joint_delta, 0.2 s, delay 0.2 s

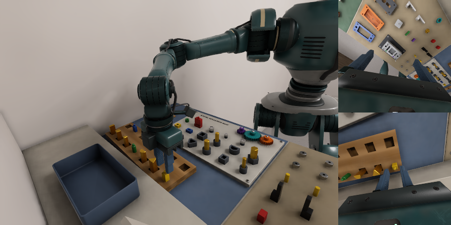R joints 78 64 -82 77 -94 86 46, 496 -451 75, -1 1 -100, 54 84 0, 30. L joints 107 21 -90 74 -76 100 -126, 523 98 271, 0 0 -100, 0 -100 0, 110. Torso joints 411. Base. Camera 853 -295 420, -84 -31 -44, -30 95 -8

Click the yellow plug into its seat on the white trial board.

R477494495490496472511500 L500500500501500500500500 B500500500
